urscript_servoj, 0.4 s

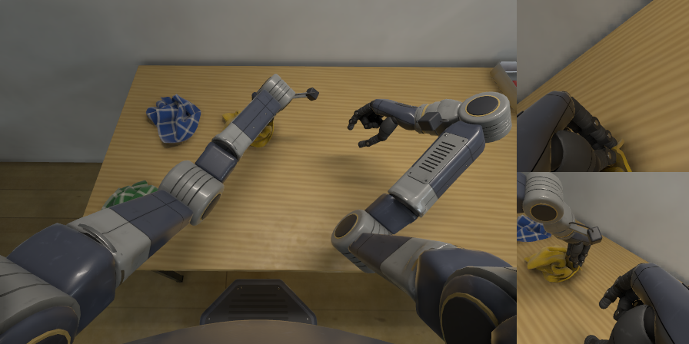R joints 1 32 40 93 35 -110 -39, 491 -245 982, -3 45 -89, 90 39 17, 21, tips 15 21 124, 15 72 125, 6 43 75, -10 40 66, -21 39 60. L joints -24 54 -14 33 -16 -58 48, 666 -38 852, 1 2 -100, -99 -13 -2, 0, tips 14 -38 125, 22 -50 126, 5 -49 126, -13 -47 122, -28 -49 109. Torso joints 635. Base. Head 0 60. Camera 101 -1 1479, 49 0 -87, 0 -100 0
servoj([0.0216, 0.5518, 0.6896, 1.6218, 0.6129, -1.9179, -0.6836]) # right
rq_move(199) # right
set_thumb([0.015, 0.021, 0.124]) # right
set_index([0.015, 0.072, 0.125]) # right
set_middle([0.006, 0.043, 0.075]) # right
set_ring([-0.010, 0.040, 0.066]) # right
set_little([-0.021, 0.039, 0.060]) # right
servoj([-0.4190, 0.9374, -0.2523, 0.5725, -0.2862, -1.0158, 0.8398]) # left
rq_move(255) # left
set_thumb([0.014, -0.038, 0.125]) # left
set_index([0.022, -0.050, 0.126]) # left
set_middle([0.005, -0.049, 0.126]) # left
set_ring([-0.013, -0.047, 0.122]) # left
set_little([-0.028, -0.049, 0.109]) # left
set_torso([0.635])
set_base([0.000, 0.000, 0.0000])
set_head([0.0002, 1.0504])

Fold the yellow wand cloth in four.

servoj([0.0212, 0.5513, 0.6897, 1.6228, 0.6132, -1.9181, -0.6834]) # right
servoj([-0.4023, 0.8932, -0.2609, 0.6769, -0.2984, -1.0412, 0.8258]) # left
set_thumb([0.021, -0.079, 0.102]) # left
set_index([0.018, -0.026, 0.114]) # left
set_middle([0.005, -0.037, 0.119]) # left
set_ring([-0.013, -0.048, 0.121]) # left
set_head([-0.0014, 1.0505])
